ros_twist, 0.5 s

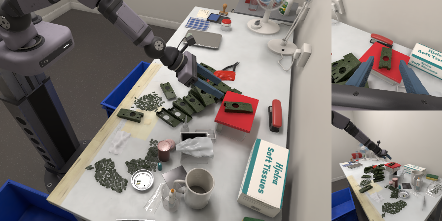R 788 129 945, 78 26 -56, 32 -95 0, 66. Camera 854 -539 1503, -26 64 -73, 93 38 0

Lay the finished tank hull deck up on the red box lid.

finished: true
